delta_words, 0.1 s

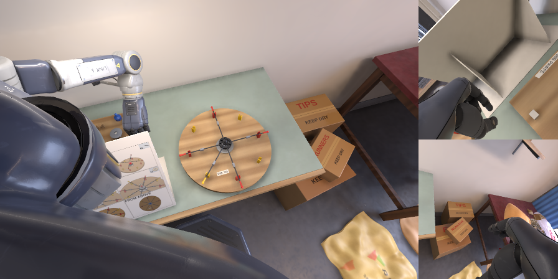R 503 253 64, 0 100 0, 43 0 91, 96, tips 15 -12 123, 21 106 124, 4 106 125, -13 107 122, -28 104 102. L -249 614 350, 0 100 -3, -5 3 100, 4, tips 15 -33 125, 16 -60 126, 6 -44 74, -10 -40 66, -22 -39 60. Base. Head 25 62. Camera 1505, 0 88 47, 100 0 0

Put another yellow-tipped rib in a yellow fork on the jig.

R right 0 tipaway 0t500500500 L left 35 away 3 tipaway 1 ccw 16 open 1t500500500i500500500m500500500r500500500l500500500 B500500500 E499500
